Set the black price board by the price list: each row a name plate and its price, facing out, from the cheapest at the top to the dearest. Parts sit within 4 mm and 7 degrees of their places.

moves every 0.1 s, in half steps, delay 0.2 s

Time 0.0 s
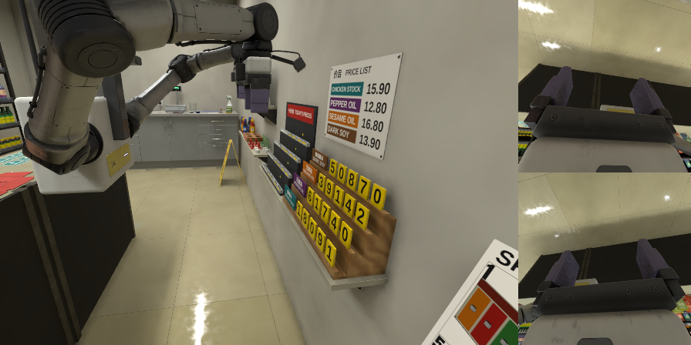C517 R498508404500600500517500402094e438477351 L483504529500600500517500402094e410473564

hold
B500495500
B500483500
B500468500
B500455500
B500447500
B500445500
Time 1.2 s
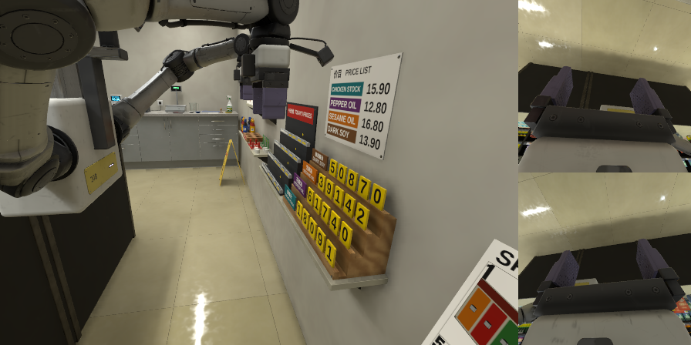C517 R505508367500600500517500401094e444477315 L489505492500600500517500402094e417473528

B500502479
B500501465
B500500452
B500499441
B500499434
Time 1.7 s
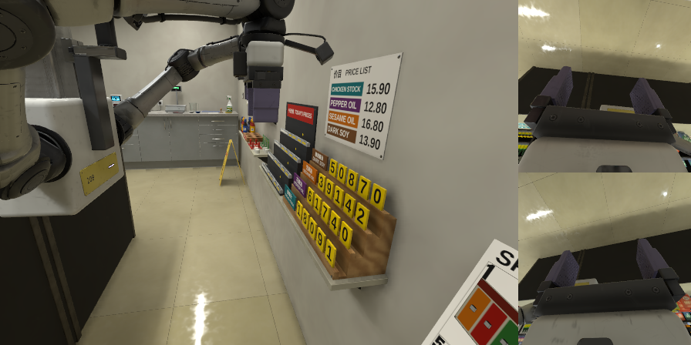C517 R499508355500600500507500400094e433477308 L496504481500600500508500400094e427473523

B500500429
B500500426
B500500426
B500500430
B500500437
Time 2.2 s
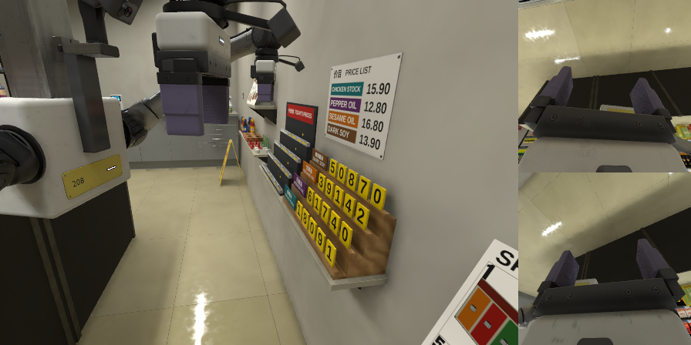C517 R477508321500600500481500402094e402477294 L508504444500600500481500402094e452473502

B500500446
B500500457
B500500469
B500500484
hold
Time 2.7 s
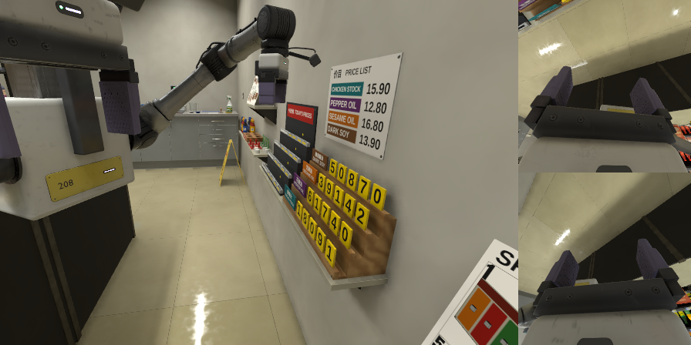C517 R457508302500600500463500407094e378477289 L510505416500600500463500407094e466473484

hold
L515512501500496494460 B500500500
L529526498500490487460
L544542496497486480460
L557548498496484474460
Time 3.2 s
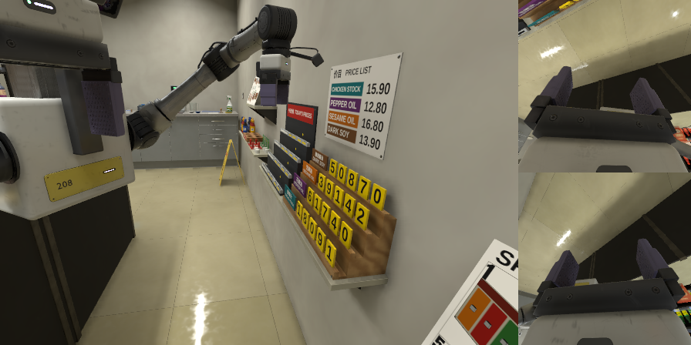C517 R456508301500600500462500407094e377477289 L513507415504600500465502406090e468474483

L564554499496482472500
L565556497496480472500
L565558497495478470500
L565558497497480469500e521528494
L566556499497480469500e525534493
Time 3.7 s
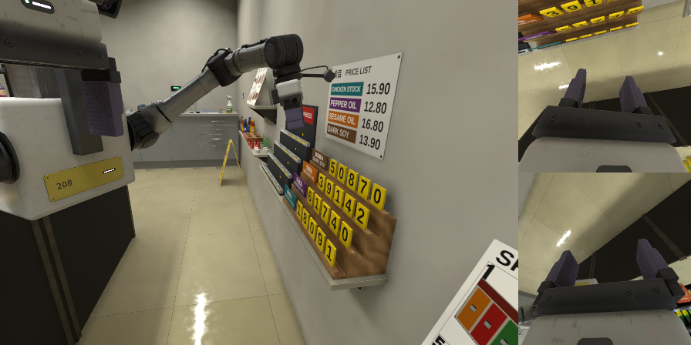C517 R456508301500600500462500408094e377477289 L530522415530595499483505401050e471479483

L568554500497480469500e527540492
L568554500495480470500e527544488
L568554500495480470500e529550487
L569552502497478469500e525544482
L568550504498480471500e525546480
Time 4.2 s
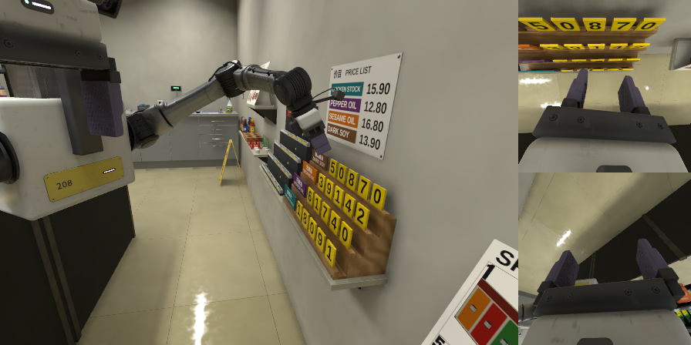C517 R456508301500600500462500408094e377477289 L548537415554584505503503400050e479490481

L564546506497486480500e523552483
L561544509498494490500
L548536510500498496500
L532528505
L515514501
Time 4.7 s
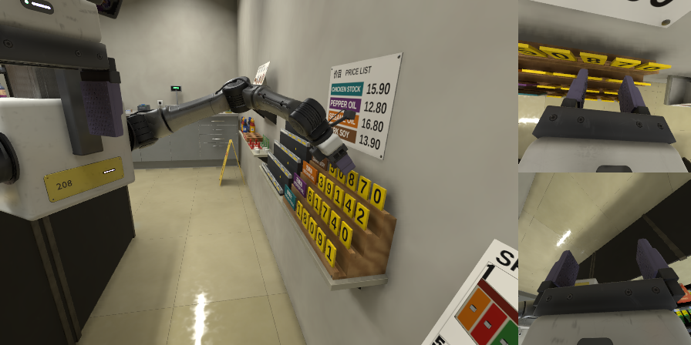C517 R456508301500600500462500407094e377477289 L564549416566575510514501401050e484502476

hold
hold
L500500500
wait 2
L500500513500498500500
L501500525500496500500
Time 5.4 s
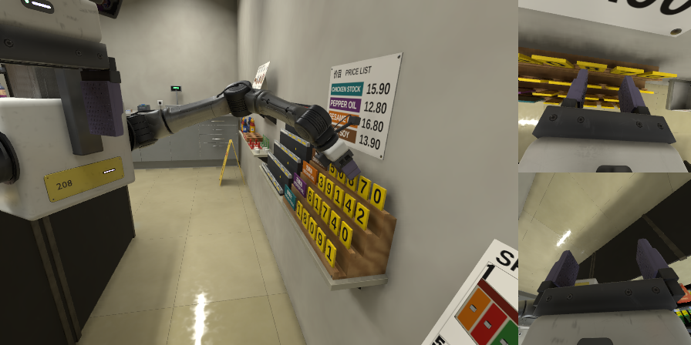C517 R456508301500600500462500407094e377477289 L566551416566574510514501401050e485503475

L500498528498496501500
L500498522
L500498511500498500500
hold
hold
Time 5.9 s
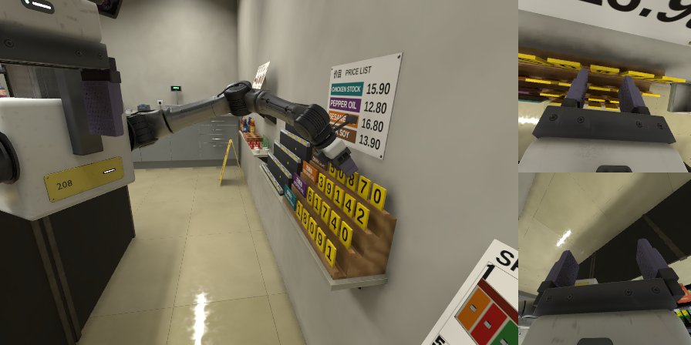C517 R456508301500600500462500407094e377477289 L566551422566575511517500401050e484503479

hold
hold
L512516504
L523528504
L525530503
L520522503
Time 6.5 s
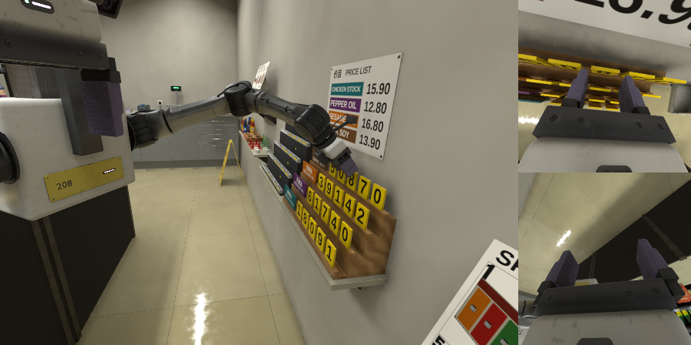C517 R456508301500600500462500408094e377477289 L568553422565575512517500401050e485506478

L514514503499500498500
L507508502
L503504501
hold
hold
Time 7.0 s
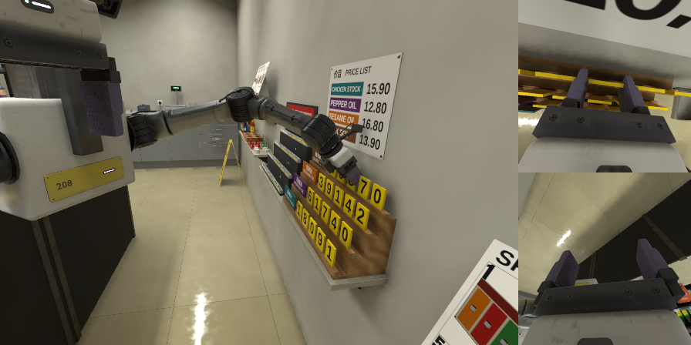C517 R456508301500600500462500407094e377477289 L572557423566574511517500401050e486509476

L500500500500500500488
hold
hold
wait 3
L500494500
L500486500e499488496
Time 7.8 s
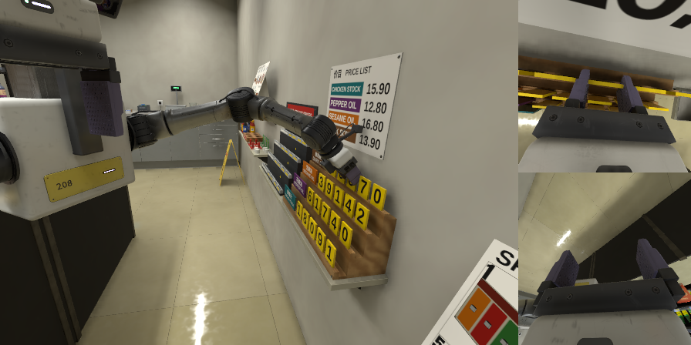C517 R456508301500600500462500408094e377477289 L572557423566574511517500401045e486509476

L500478500500500500490
L500472500
L500476500
hold
hold
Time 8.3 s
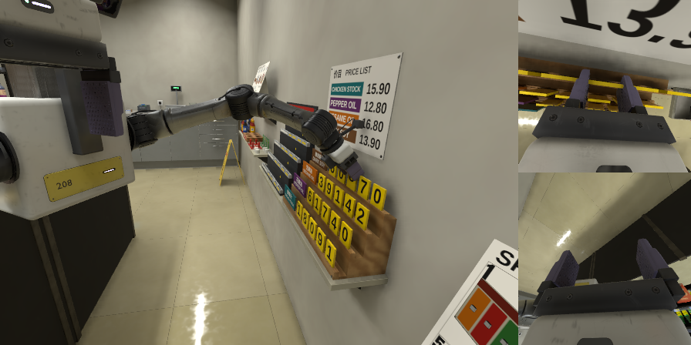C517 R456508301500600500462500407094e377477289 L572552423566574511517500401045e485506476

hold
L489486498
L471474498
L451474512
L442480533e480468559
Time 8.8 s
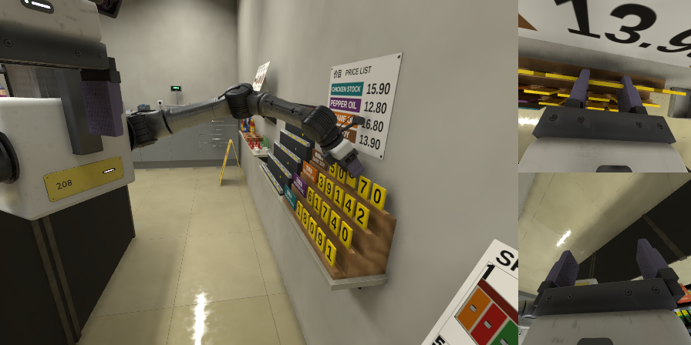C517 R456508301500600500462500408094e377477289 L570549423566574511517500401045e485503478

L450484566e475474580
L466486590e471486594
L475486604e472510602
L478486607e470524601
L478488607
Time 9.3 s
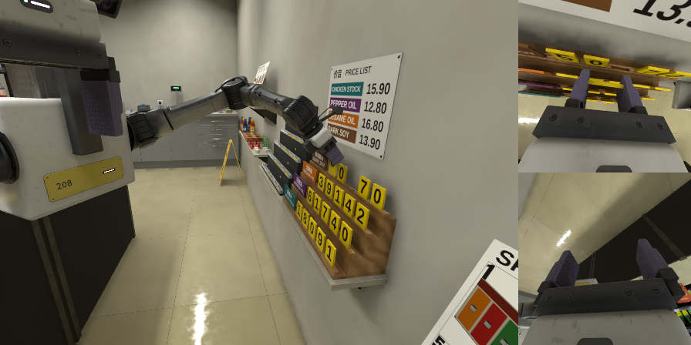C517 R456508301500600500462500407094e377477289 L558544438566574511517500401045e478499500

L479488604
L479486602
L479486602
L479486604e449522575
L479488604e447522569
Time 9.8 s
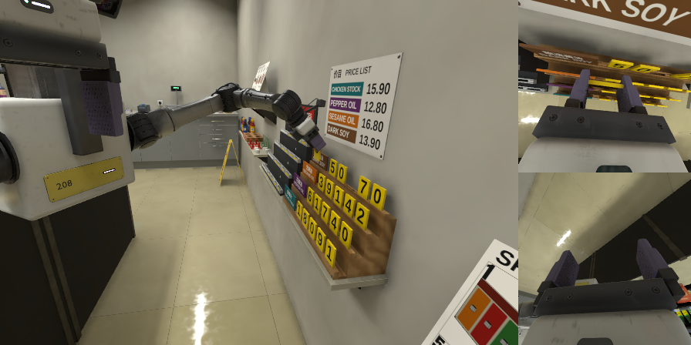C517 R456508301500600500462500407094e377477289 L552541466566574511517500401045e466506525

L479488604
L481486603
L484486604
L484486604
L486486606
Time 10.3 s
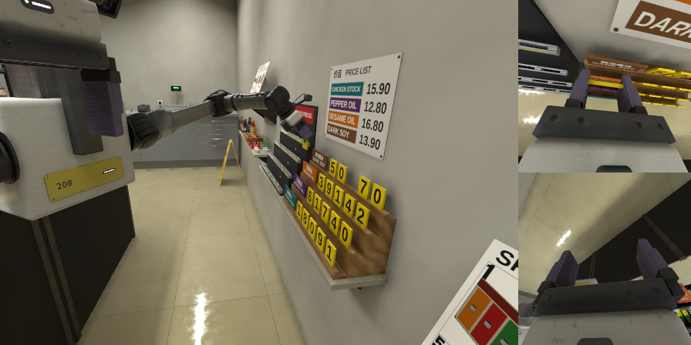C517 R456508301500600500462500407094e377477289 L547537494566574511517500401045e452515542

L488486605
L488486605
L490486604
L501488600
L516490592
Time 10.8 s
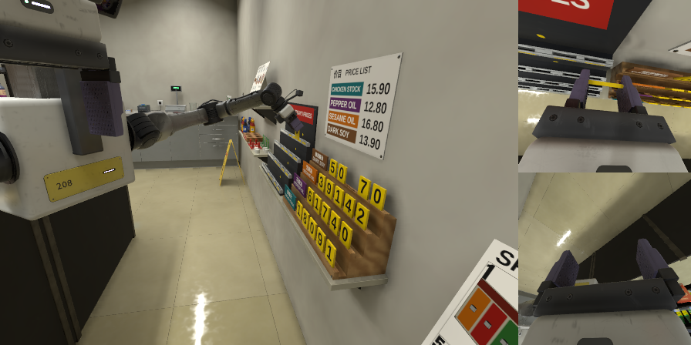C517 R456508301500600500462500408094e377477289 L543533523566574511517500401045e441526551

L537496563
L550502530
L538512509
L515520501
L502516499
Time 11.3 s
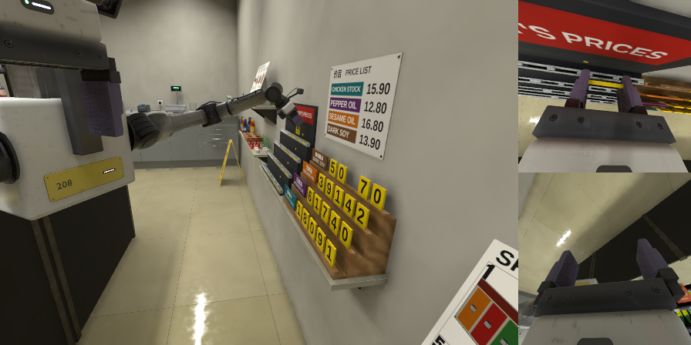C517 R456508301500600500462500408094e377477289 L550532540566574511517500401045e444524549

L499506498
hold
hold
hold
hold
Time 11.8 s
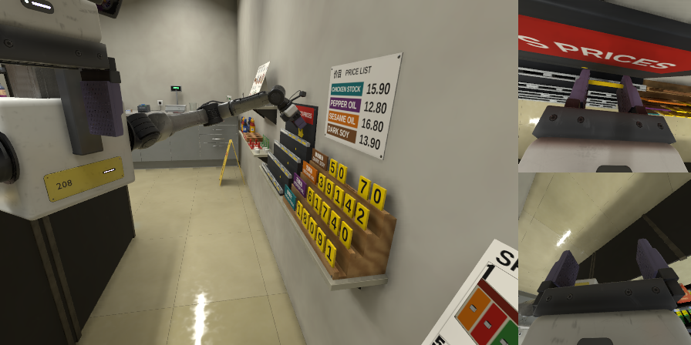C517 R456508301500600500462500407094e377477289 L551535540566574511517500401045e444524549

hold
hold
L502500499
hold
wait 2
L501510497
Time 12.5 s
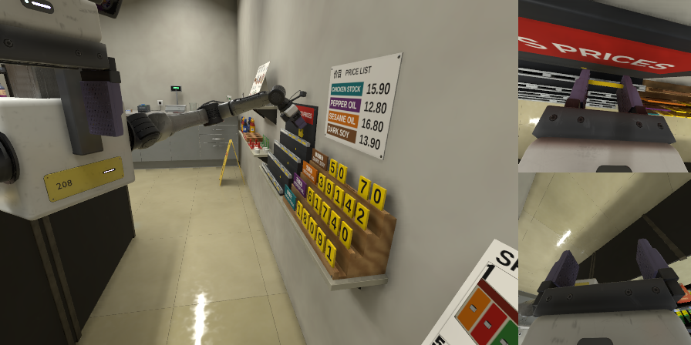C517 R456508301500600500462500407094e377477289 L551535540566574511517500401045e444524549

L501518497501500502500
L501524497
L500522500
L500520500
L500516500
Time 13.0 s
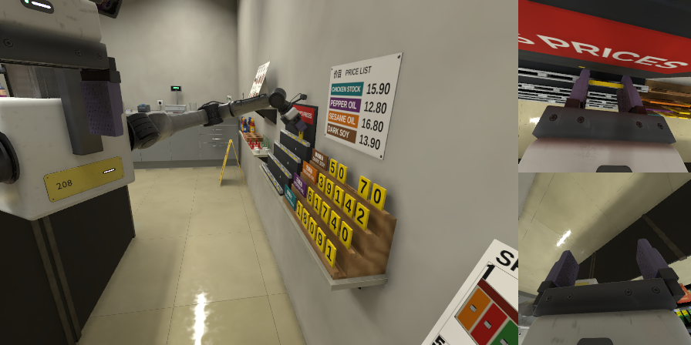C517 R456508301500600500462500408094e377477289 L552539539565575512517500401045e444525549

L500510500
hold
hold
L500500500500500500510
L500500500500500500505
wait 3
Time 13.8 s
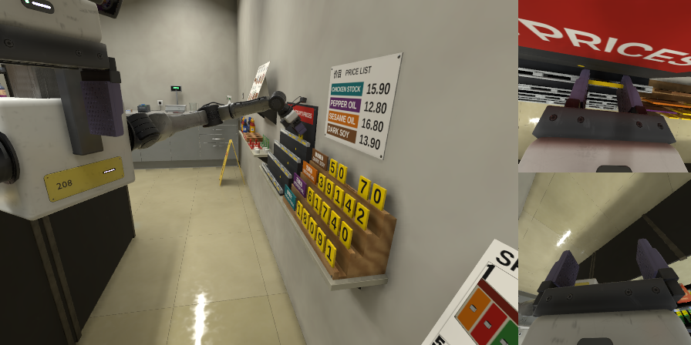C517 R456508301500600500462500407094e377477289 L552541539565575511517500401045e443526549

hold
hold
hold
hold
hold
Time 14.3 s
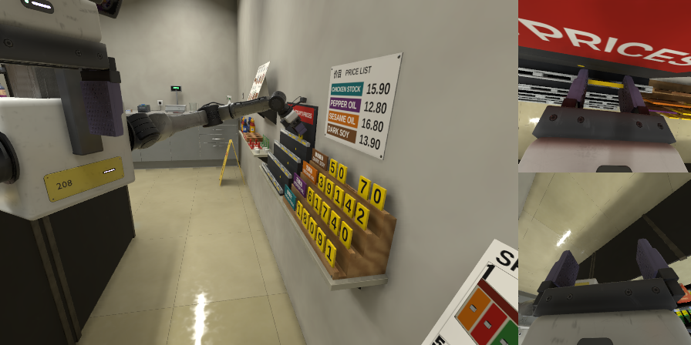C517 R456508301500600500462500408094e377477289 L552541539565575511517500401050e443526549

L486484497
L471466492
L463460471
L467464442
L483480415
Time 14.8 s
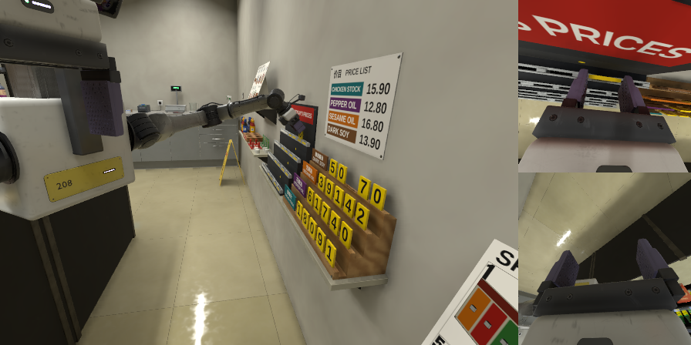C517 R456508301500600500462500407094e377477289 L548537538565575512517500401050e441527551

L500498397
L510508389
L511510389
L511510389e540460466
L512510391
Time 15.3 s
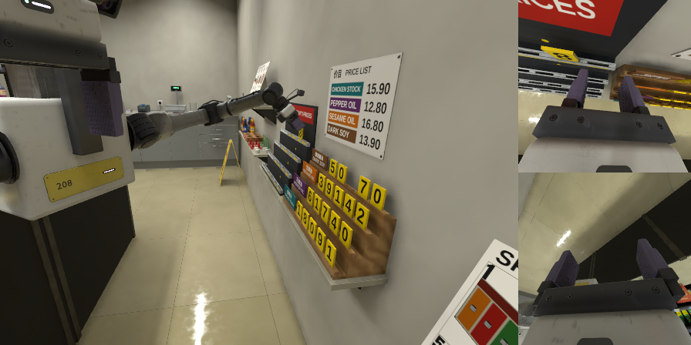C517 R456508301500600500462500408094e377477289 L546534513566575512517500401050e448521546

L515508392
L517512391
L520512390
L521514392e553466431
L521512392e553468425
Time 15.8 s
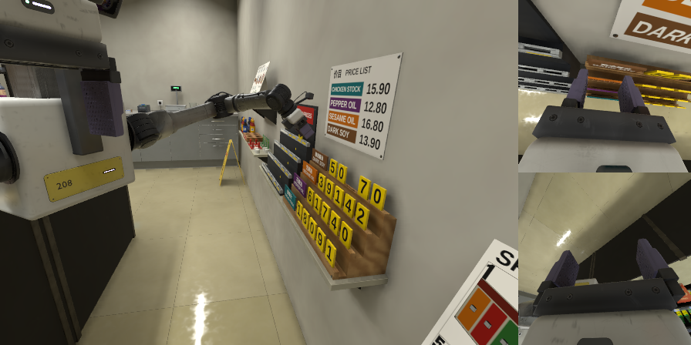C517 R456508301500600500462500407094e377477289 L550537483565575512517500402050e462512532

L522512393e549474421
L524512393e549480415
L524512393e546484412
L523512391e541488410
L522514393
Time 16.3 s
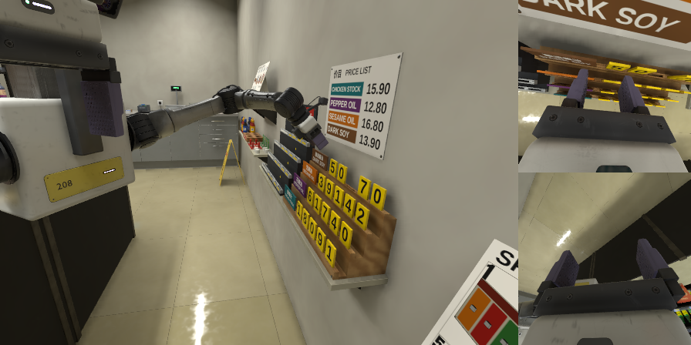C517 R456508301500600500462500407094e377477289 L556540454565575512517500402050e476505510

L522514393
L524512393
L523512391e524504393
L521512392e518506389
L521512392e513514386
